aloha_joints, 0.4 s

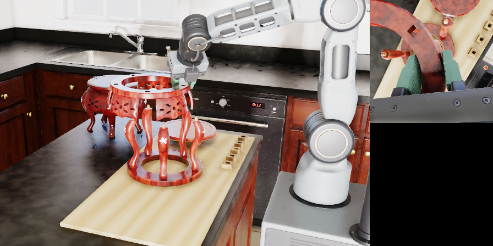R joints -12 -5 113 141 -61 80, 461 -22 1204, 35 -49 -80, -79 -61 2, 35. Torso joints 548. Base. Camera 56 1137 1519, 30 -89 -33, -94 -33 2
[-0.203, -0.080, 1.972, 2.467, -1.065, 1.392, 0.37, 0.548, 0.000, 0.000, 0.000]

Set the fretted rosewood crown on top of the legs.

[-0.014, -0.124, 2.124, 2.439, -0.867, 1.312, 0.00, 0.548, 0.000, 0.000, 0.001]
